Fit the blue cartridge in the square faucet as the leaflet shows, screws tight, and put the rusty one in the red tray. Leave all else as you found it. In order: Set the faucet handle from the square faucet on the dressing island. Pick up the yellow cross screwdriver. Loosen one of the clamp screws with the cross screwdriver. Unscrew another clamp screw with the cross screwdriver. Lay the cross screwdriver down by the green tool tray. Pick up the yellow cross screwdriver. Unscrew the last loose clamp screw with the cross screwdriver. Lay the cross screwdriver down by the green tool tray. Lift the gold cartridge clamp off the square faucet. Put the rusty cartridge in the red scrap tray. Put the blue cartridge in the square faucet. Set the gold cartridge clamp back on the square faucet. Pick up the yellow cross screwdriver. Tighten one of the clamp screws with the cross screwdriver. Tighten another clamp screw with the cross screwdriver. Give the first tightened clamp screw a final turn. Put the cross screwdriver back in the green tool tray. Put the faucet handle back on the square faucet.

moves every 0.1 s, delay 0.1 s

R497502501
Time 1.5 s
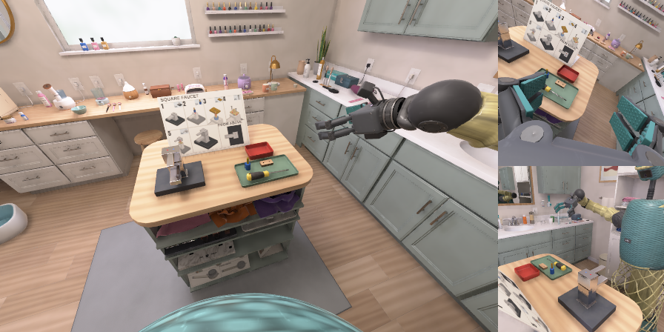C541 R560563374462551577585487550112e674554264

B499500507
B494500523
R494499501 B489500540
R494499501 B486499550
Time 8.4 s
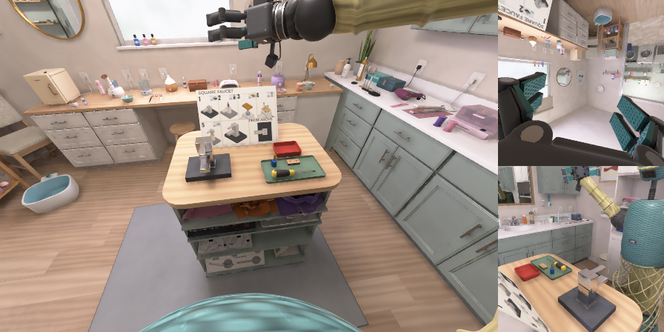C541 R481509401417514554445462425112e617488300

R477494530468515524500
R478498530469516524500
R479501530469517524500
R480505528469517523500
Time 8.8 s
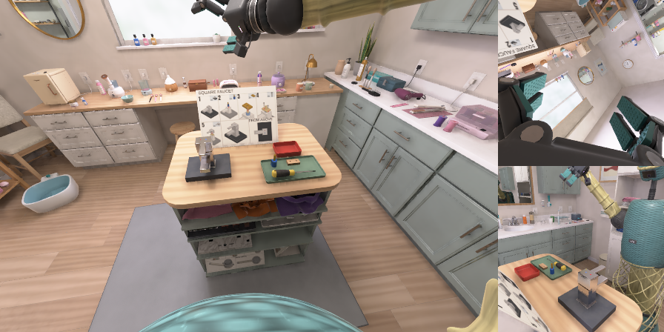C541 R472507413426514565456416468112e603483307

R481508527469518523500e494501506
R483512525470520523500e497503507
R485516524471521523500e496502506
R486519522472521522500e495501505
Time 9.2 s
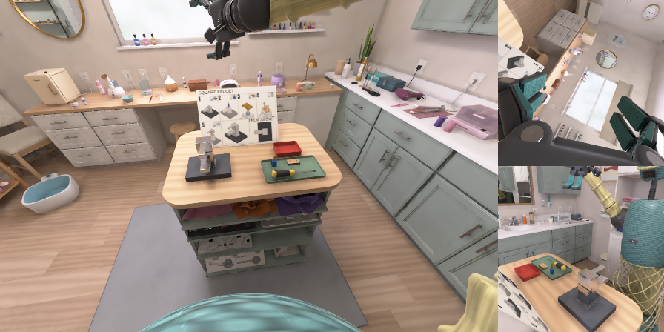C541 R465511423439523576487403519112e589480313

R487522518473522521500e495501504
R487524515473522520500e495501503
R488526512475522520500e496501503
R489527508476522518500e498500502
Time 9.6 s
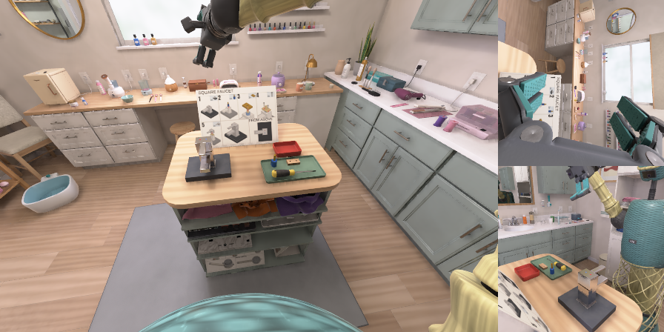C541 R460521429455538581529420553112e576478317

R489528504477522516500e498500502
R489527501479522515500e499501501
R488528498480522514500e499501501
R488527495481521513500e501501501
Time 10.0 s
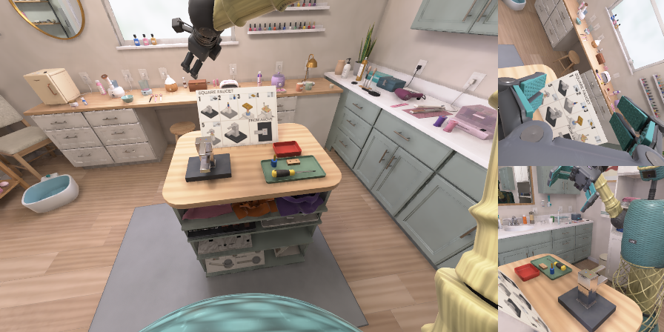C541 R456532429470555578564451559112e564478321

R488526493482520511500e502501500
R489525492483519509500e504501500
R489523491484517508500e506500500
R489521490486517508500
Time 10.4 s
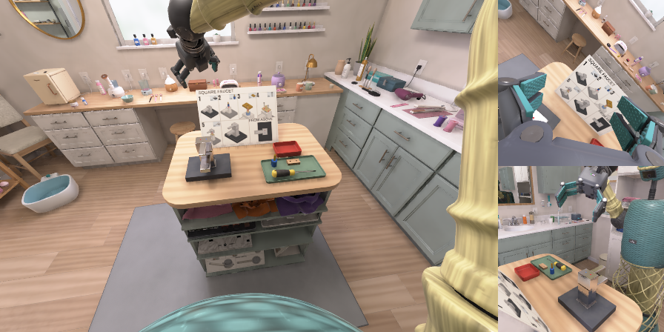C541 R451542425481570569585477547112e554479323

R489520489487516506500
R490518489488514505500
R491517490489513504500
R492515490490511504500
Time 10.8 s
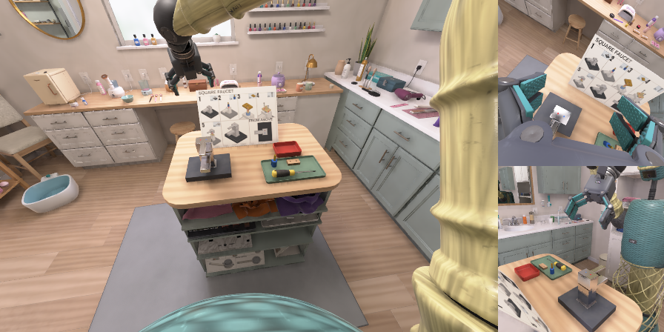C541 R447550419488580559595492530112e547480325

R492513491492510503500
R493510493493508502500
R493509494494507502500
R495507495496505501500
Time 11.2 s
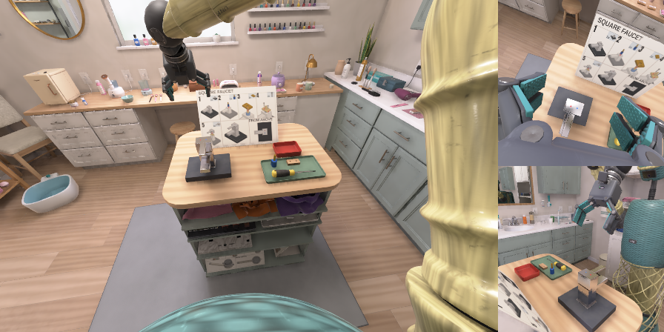C541 R445554415492585552598499518112e543481326

R496506497497504500500
R497503499498502500500e523495494
hold
hold
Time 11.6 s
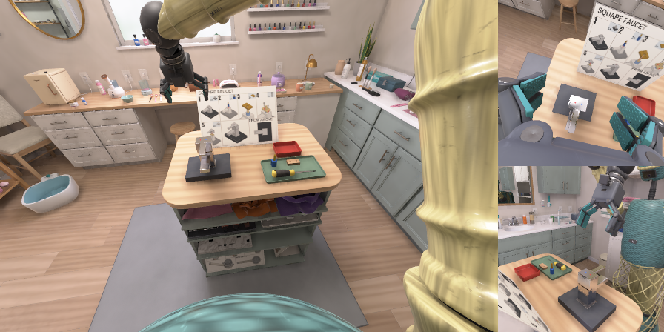C541 R444555413493587550599500514112e541481325

hold
R499502503
hold
R499503503
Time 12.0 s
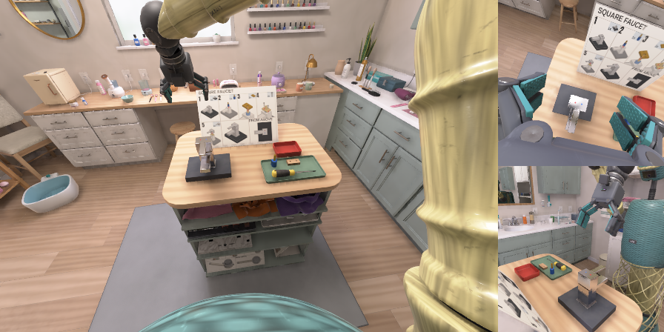C541 R444555413493587549599500514112e541481326

hold
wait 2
R499503502
R499508502e528502495
R499516502e528510495
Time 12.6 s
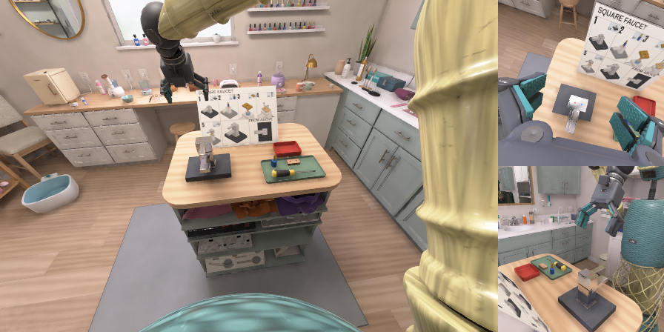C541 R444555414493587550599500514112e541481326

R498523502e528516496
R499527503e527518497
R499527502e527518497
R499524502e527517496
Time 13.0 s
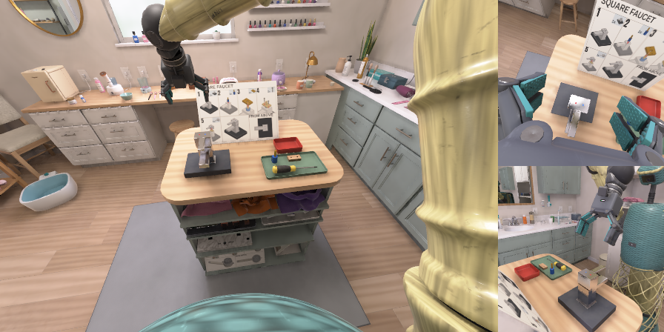C541 R444557414493587550599500514112e541482326

R499521502e527517496
R499523502e527518496
R498523502e527518496
R498522502e527517496
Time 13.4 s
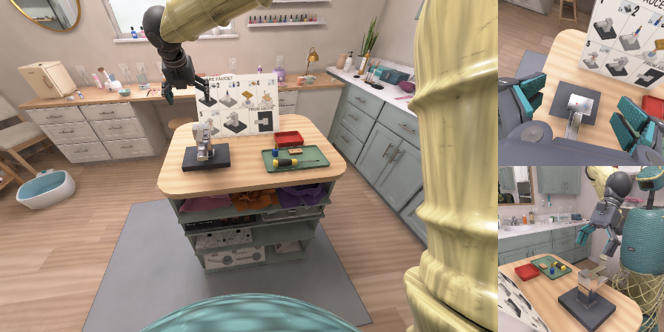C541 R444557414493587550599500514112e541482326

R499518502e527516495
R499511502e527511495
hold
hold
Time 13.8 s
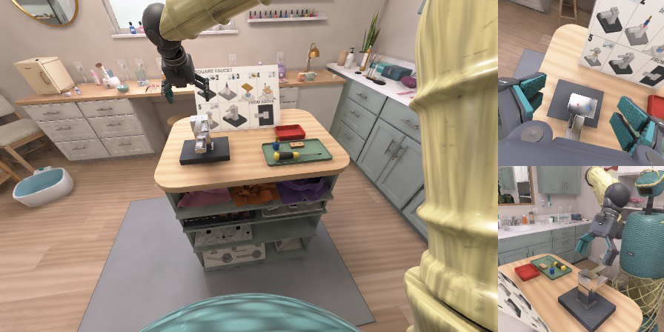C541 R444555414493587549599500514112e542481325

hold
hold
hold
hold
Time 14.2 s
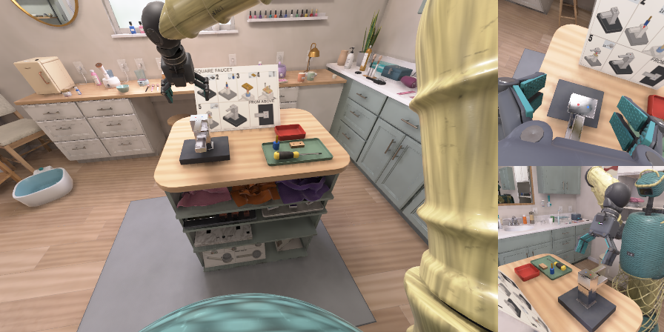C541 R444555414493587550599500514112e542481326

hold
hold
hold
hold
R499502501
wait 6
R501507502500500500476
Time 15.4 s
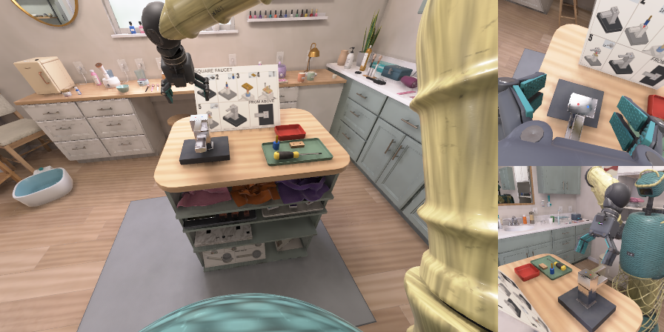C541 R445555413493587550599500514112e542481325

R504515502
R507525502500501500500
R509533502
R507535501
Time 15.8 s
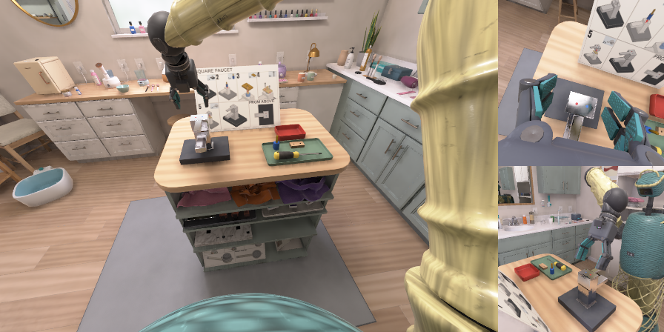C541 R447561414493586550599500514088e543481326

R504533501
R501527501
R499520501
R499513502
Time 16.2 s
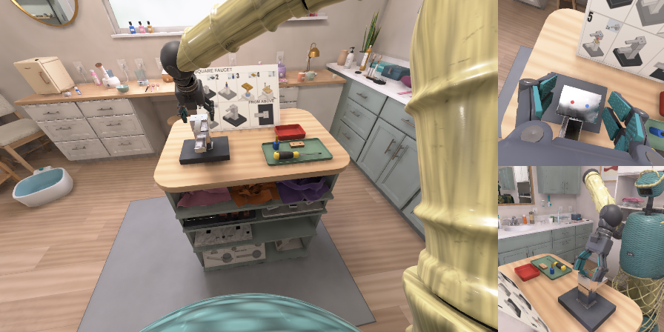C541 R449575413493586550599500513088e542484329

R499508502
hold
hold
R499502502500500500460
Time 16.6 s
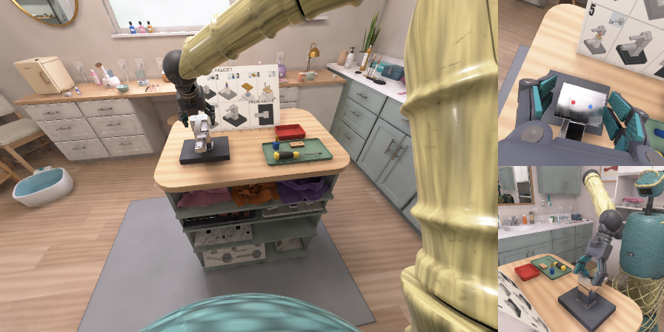C541 R449577413493586550599500513088e542484329

R499502502500500500460
R499502502500500499460
R499501502500500499460
R499501502500500500490
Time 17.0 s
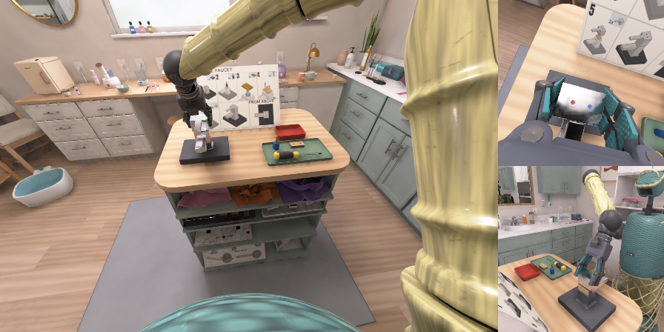C541 R449577413494586550599499513065e542484329

R499502502500500500490
R499502502500500500490
hold
hold
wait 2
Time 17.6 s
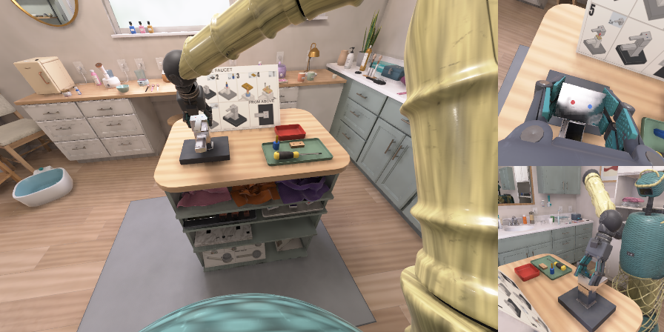C541 R449577413493586550599500513064e542484330

R499497502
R499492502
R500480502
R502471503
R511468505
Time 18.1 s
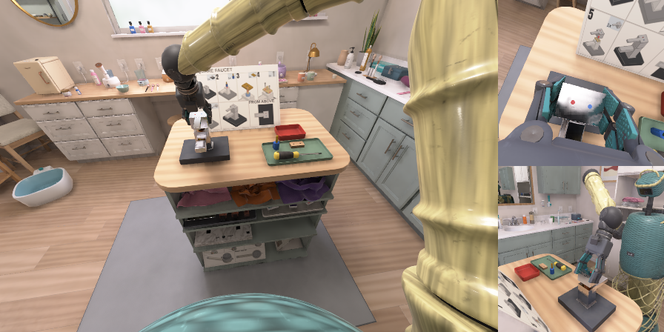C541 R449571413493586550599500513064e544482328

R522472508
R536483513
R546496516e561498490
R551505517500500500500
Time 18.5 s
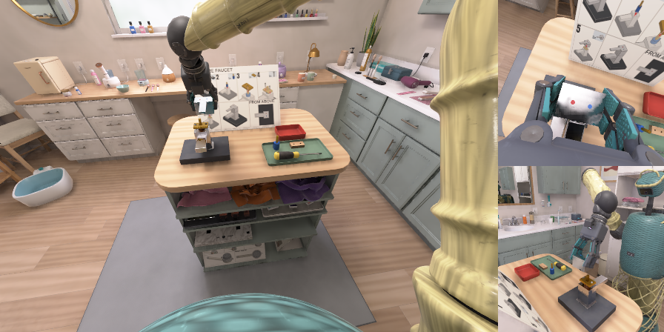C541 R462561417493586550599500513064e557481326

R550510515
R545518513
R540527512
R529538510
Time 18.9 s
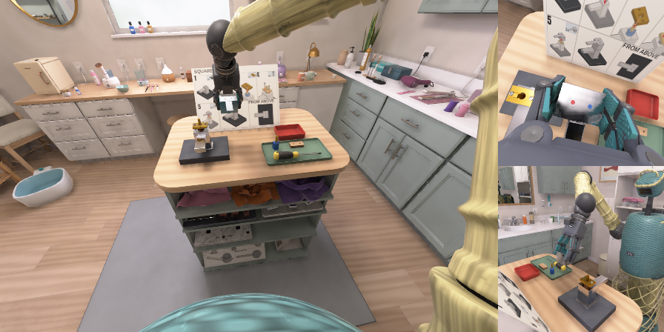C541 R482566423493586550599500514064e572484325

R520547507
R510554504
R504555502
R500552501
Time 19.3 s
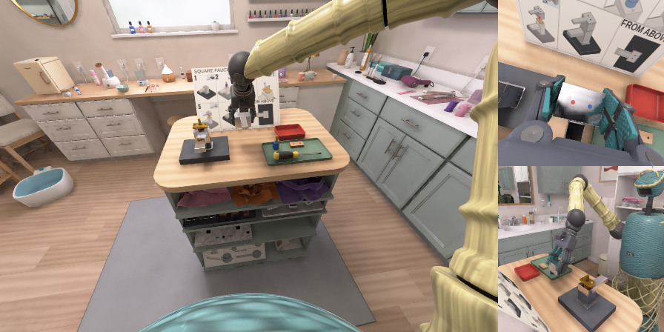C541 R490586425493586550599500514064e574489330

R499548501
R499538501
R499526501
R500514501
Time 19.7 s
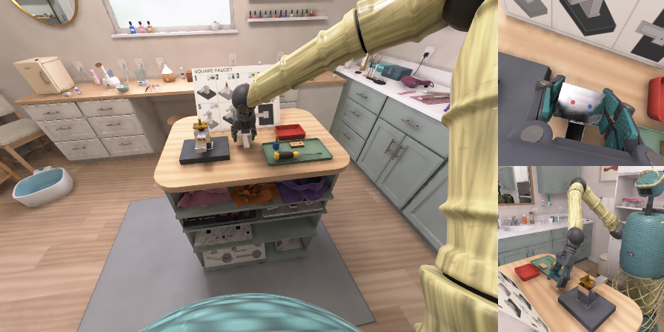C541 R490605425493586550599500514064e570494336

R500508501
R499504501
R499503501
hold
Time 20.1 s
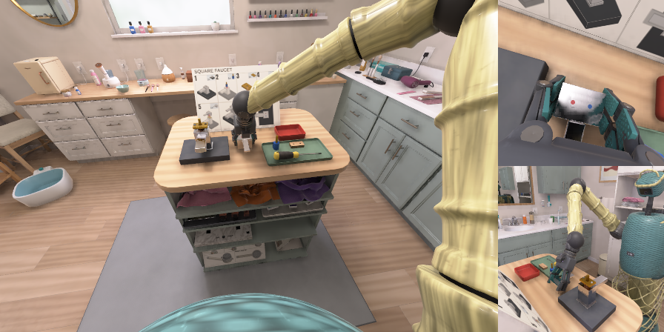C541 R491607425494586550599499514064e570494337

hold
R499503501500500500523
hold
hold
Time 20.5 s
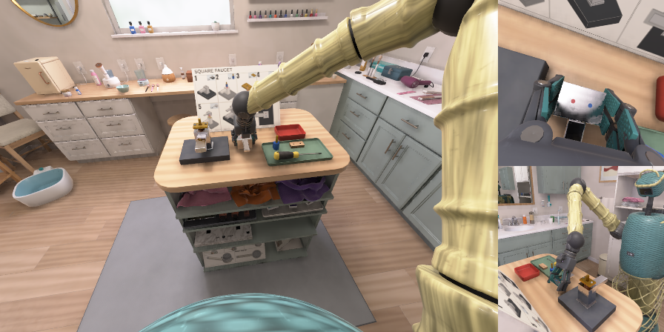C541 R491607425494586550599499514076e570494337

hold
hold
hold
R499494501
R500485501499499499500
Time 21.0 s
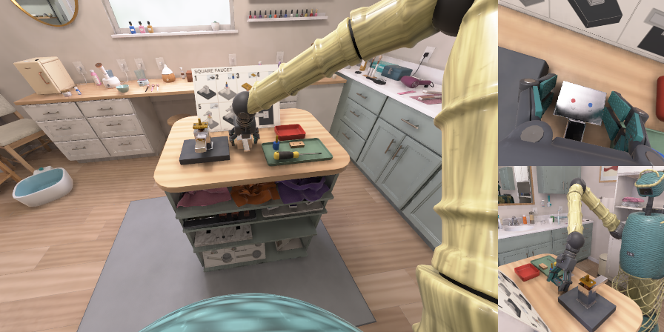C541 R491607425494586550599499514088e570494336

R503478498497496497500
R506476496495493495460
R509481494494490492460
R511487491492487490463
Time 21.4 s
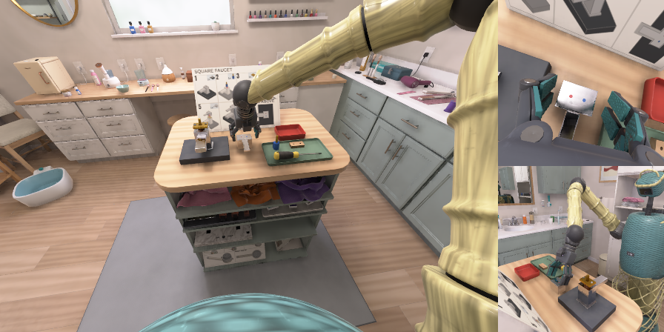C541 R493597423495589546598495521074e576493333

R512492490491486489500
R512494490491486489500
R512495490491487489500
R512495490491487488500
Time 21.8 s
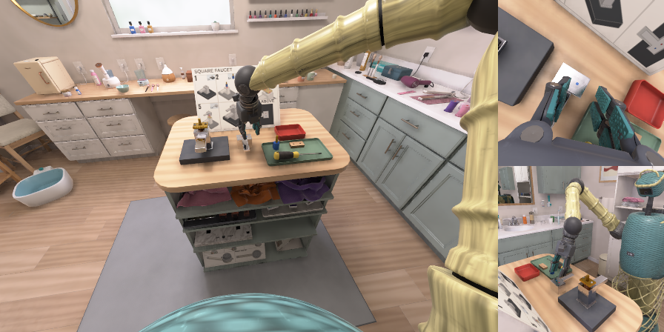C541 R498593418501594534589484542047e580494333

R512494490491486488500
R512494490491486489500
R513495489491486489500
R513496490491487488500
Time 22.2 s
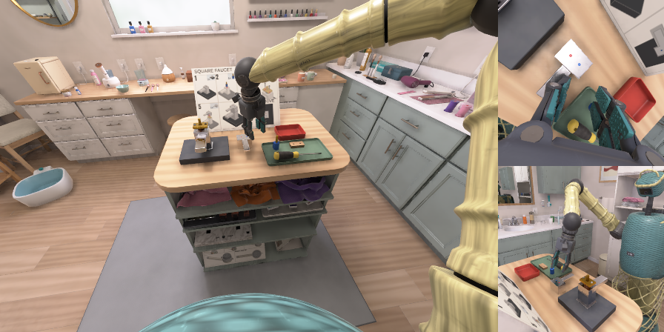C541 R504590413511597523575477562047e582494333

R512497491491487488500
R511498492491486488500
R511500492491486489500
R510501492491487489500
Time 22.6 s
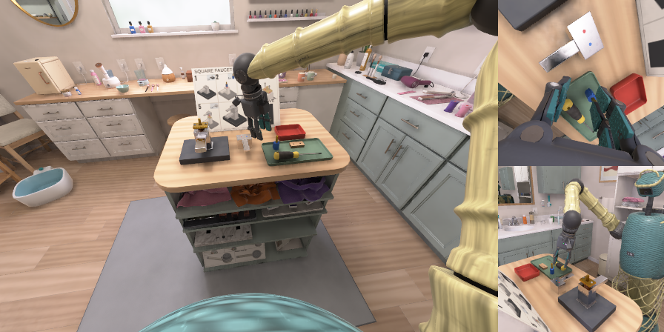C541 R510588408523596515557474578047e581494333

R510502492491487488500
R510503492491486488500
R509504492491486488500
R509504493491487489500
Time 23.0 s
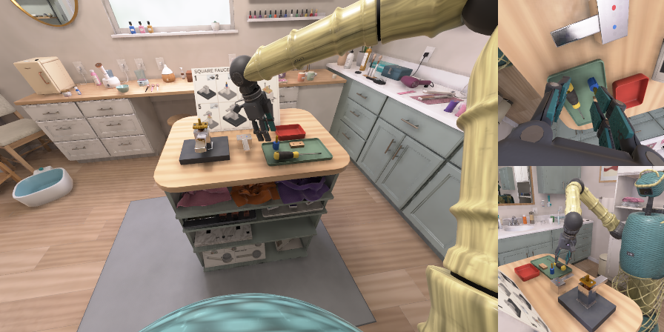C541 R515588404537593508535478591047e577494334

R509505494492487489500
R509507494492486489500
R509507494491486488500
R508507494491487488500
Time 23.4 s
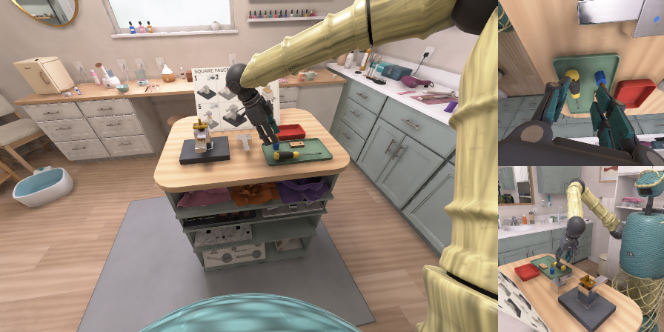C541 R519590401548587506515484598047e575494335

R507508494492488489500
R507508495492488490500
R505506497494491493500
R503505498496494495500
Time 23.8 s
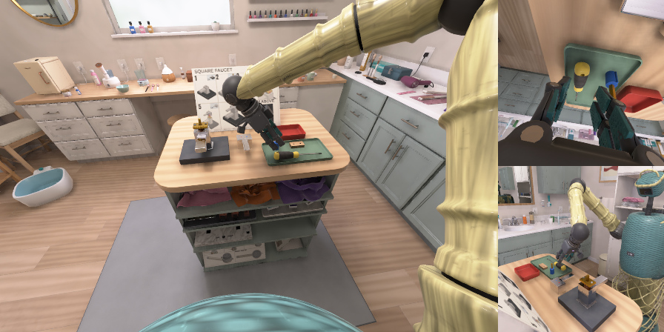C541 R523592398562579507493497600047e571494336

R501503500498497497500
hold
hold
hold
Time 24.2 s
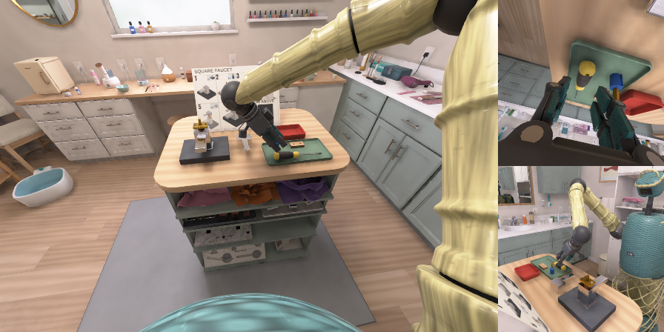C541 R523593397564577507489500599047e570494336

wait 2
R503507502
R509513503
R516520504500499500500
R520524504
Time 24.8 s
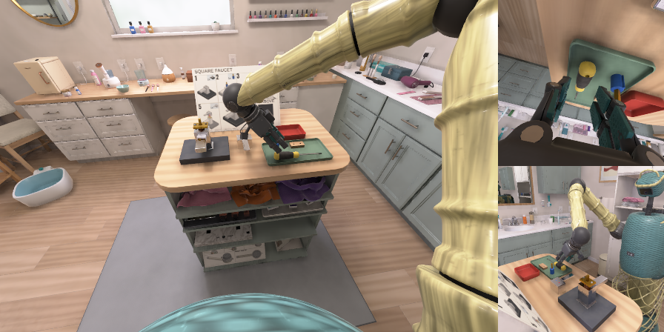C541 R525595397564577507489500599047e571495337

R518523503500499500500
R514518503
R508511502
R503506501
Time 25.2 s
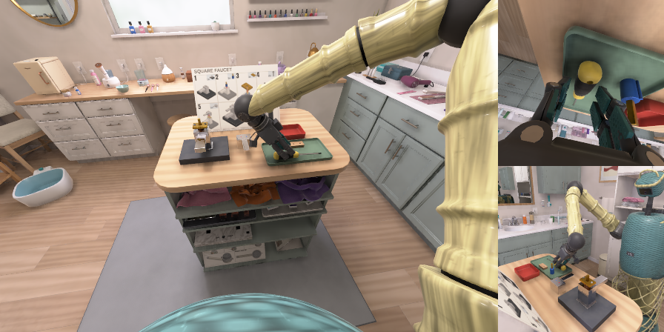C541 R534605398564577508487500599047e576499338

hold
R499502502
R499502502500500500460
R499502502500500500460
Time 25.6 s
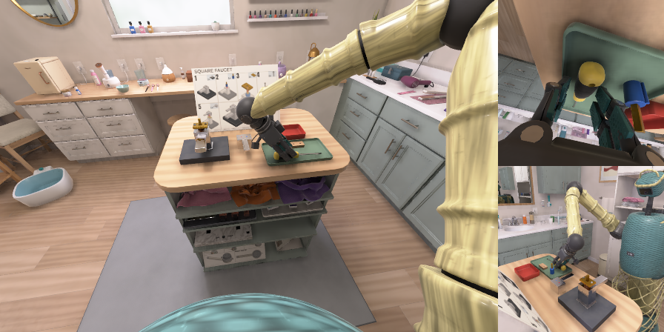C541 R534605398564577508487500599047e577499339

R499501502500500500460
R499501502500500500467
hold
hold
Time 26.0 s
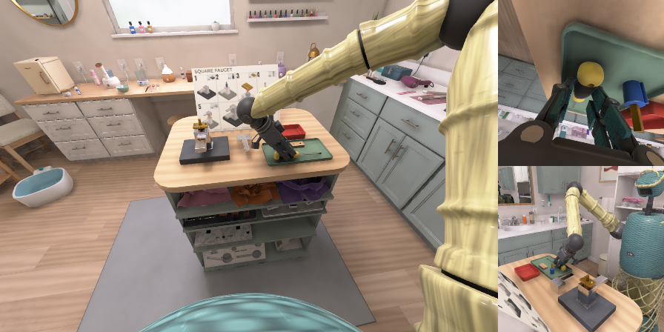C541 R534606399563577508487500599032e577499339

hold
R499501501
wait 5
R499501501
hold
hold
R499493502500501500500
R500485503500501502500
R501476506501503506500
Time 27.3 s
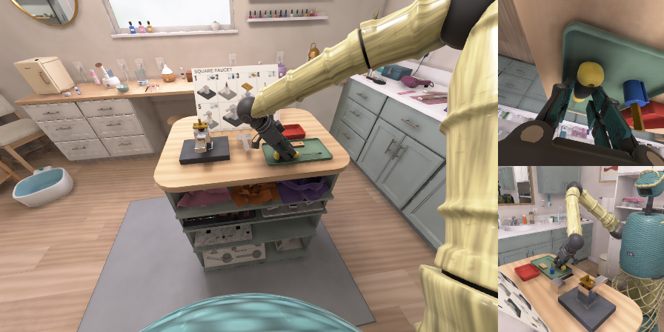C541 R534604398563577508488500599032e577499338

R502471509503506510500
R502471512504508513500
R502475513504508515500
R503478513504509515500
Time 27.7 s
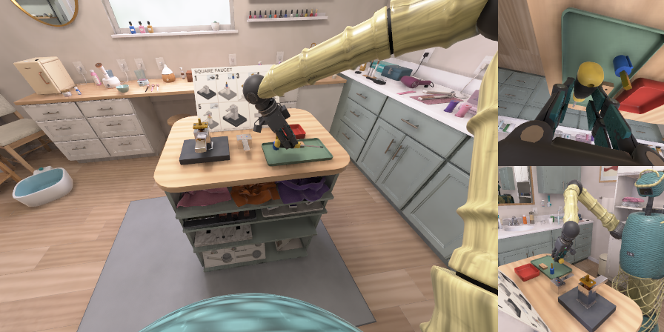C541 R535591402550586507497494600032e589496331

R503479513504509516500
R502480513504509516500
R502482513505509516500
R502485513505509516500
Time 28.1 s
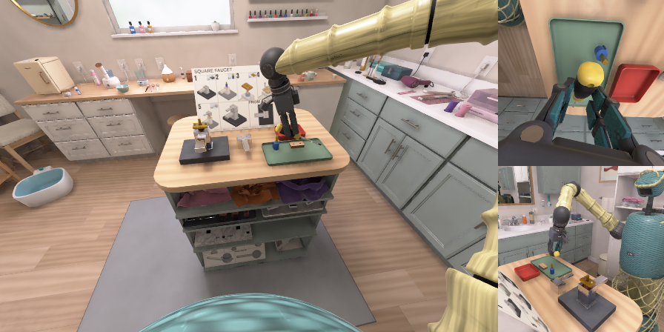C541 R537582407529595507513489599032e601498326

R503487513504509516500
R502488513504509516500
R501489512504509516500
R502490512505508516500
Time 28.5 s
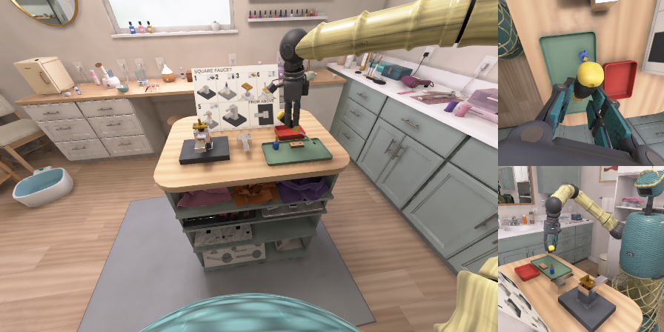C541 R538575412506599511529488595032e612502322

R502491512505509516500
R502492512504509516500
R502493512504509516500
R502493512505509516500
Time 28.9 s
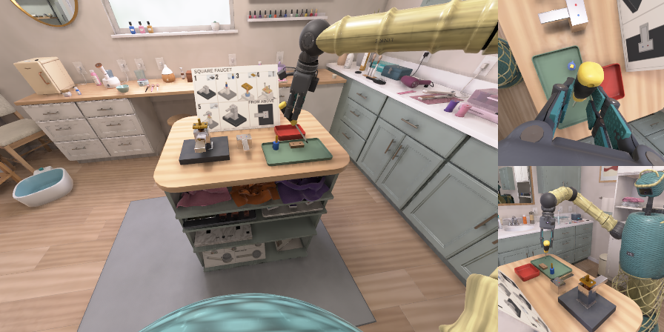C541 R539571417485597518544491589032e623508318

R502493511505509516500
R502494511504508516500
R501495510504507514500
R501497509503506511500
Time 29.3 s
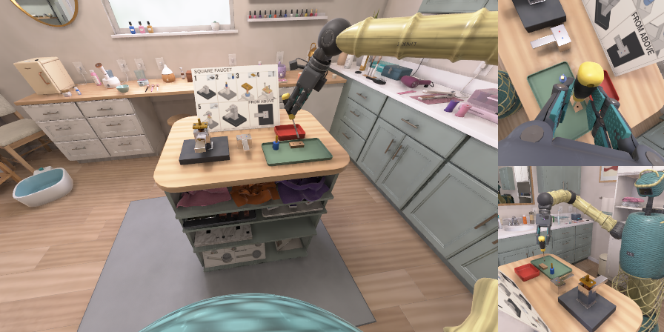C541 R541568421465590527556497582032e632514314

R500498506502504507500
hold
hold
R499501501500500500500
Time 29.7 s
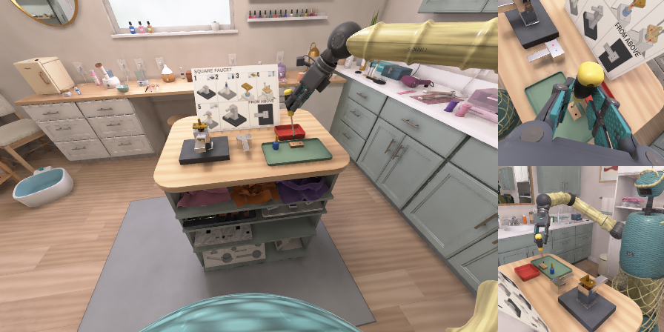C541 R541567423459586531561500580032e634516313

R499501501
hold
hold
hold
hold
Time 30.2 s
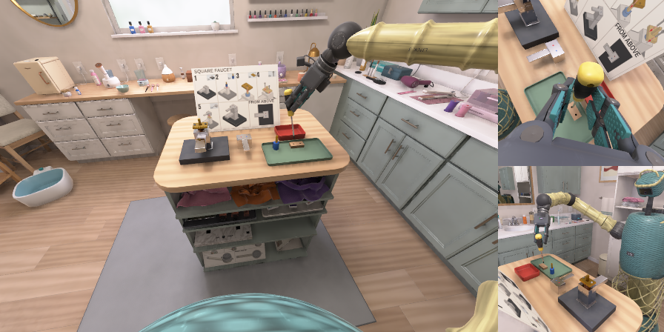C541 R541567423459586531561500580032e635516313

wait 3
R499506501
R499510501
R499513501499500501500
R499512501
R499511501
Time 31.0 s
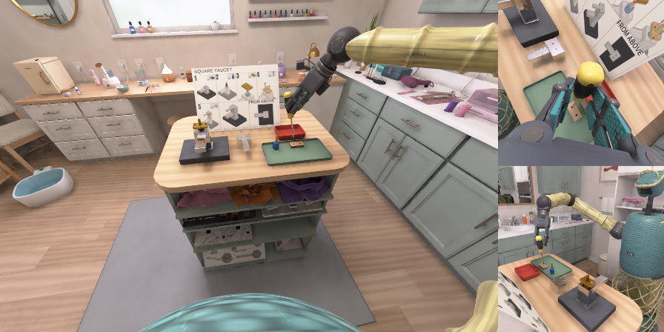C541 R541570422458585531561501580032e635518313

R498508501
R499506500
R501505499
R504505497502500502500
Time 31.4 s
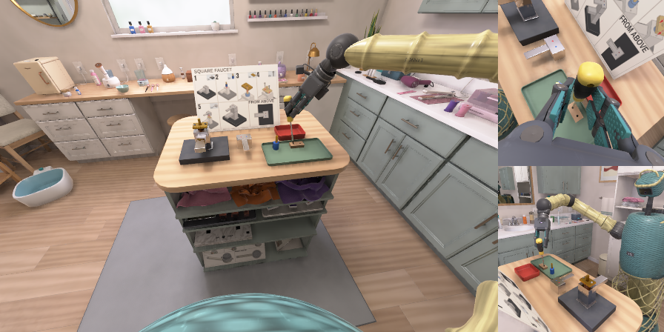C541 R542573422458585531561501580032e636519313

R506505496503500504500
R507506495504500506500
R506506495505500507500
R504504497
